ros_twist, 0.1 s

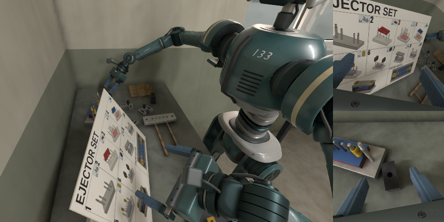R 527 -510 936, 64 20 -74, 30 -95 0, 70. L 429 190 1094, 52 -75 -40, -71 -64 28, 110. Base. Camera 502 408 1424, -28 -76 -58, -95 30 7

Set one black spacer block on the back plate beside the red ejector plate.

right_twist: {linear: {x: -0.001, y: -0.002, z: -0.082}, angular: {x: 0.04, y: 0.01, z: 0.04}}
right_gripper: {position: 0.042}
left_twist: {linear: {x: 0.000, y: 0.000, z: 0.000}, angular: {x: 0.00, y: 0.00, z: 0.00}}
left_gripper: {position: 0.110}
cmd_vel: {linear: {x: 0.000, y: 0.000}, angular: {z: 0.00}}
